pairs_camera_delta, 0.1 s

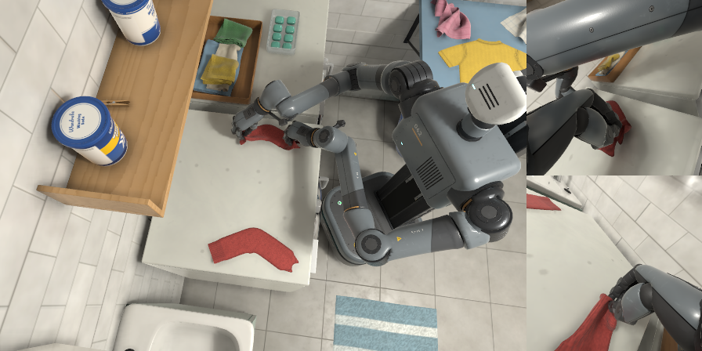R -68 -152 1327, -10 37 93, -93 30 -22, 0, tips 17 46 120, 24 58 125, 6 57 124, -13 52 121. L 119 -137 1322, -10 26 96, 80 59 -8, 0, tips 17 -47 120, 24 -54 124, 6 -57 125, -13 -51 121. Base. Camera 2095, 0 -33 -94

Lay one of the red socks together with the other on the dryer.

R: position x=+0 y=+0 z=-11 rotation rx=+0.0 ry=+0.0 rz=-0.1 thumb thumb_x=+3 thumb_y=+19 thumb_z=-10 index index_x=-1 index_y=-18 index_z=-8 middle middle_x=+0 middle_y=-7 middle_z=-4 ring ring_x=+0 ring_y=+0 ring_z=+0 | L: position x=-1 y=-2 z=-10 rotation rx=+0.0 ry=+0.1 rz=+0.0 thumb thumb_x=+3 thumb_y=-18 thumb_z=-10 index index_x=-1 index_y=+15 index_z=-7 middle middle_x=+0 middle_y=+9 middle_z=-4 ring ring_x=+0 ring_y=+0 ring_z=+0 | base forward=+0 left=+0 turn_left=+0.0
